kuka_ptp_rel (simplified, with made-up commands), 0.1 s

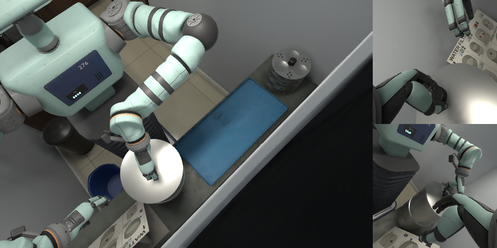R joints 86 77 -74 100 159 -85 -40, 421 -216 381, 1 0 -100, -17 99 0, 56, tips 12 5 105, 18 74 105, 3 74 105. L joints 103 40 -85 113 88 -80 107, 426 -30 346, 0 -2 -100, -94 34 0, 26, tips 13 -18 105, 18 -57 106, 4 -55 105. Torso joints 372. Base. Camera 611 15 989, -31 20 -93, 68 73 -7

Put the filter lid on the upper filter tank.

R: PTP_REL {A1 0.01, A2 -0.15, A3 -0.03, A4 -0.21, A5 0.02, A6 -0.08, A7 -0.01}
R: GRIP(56.4)
L: PTP_REL {A1 -0.21, A2 -0.22, A3 -0.11, A4 -0.14, A5 -0.30, A6 0.08, A7 0.07}
L: GRIP(11.1)
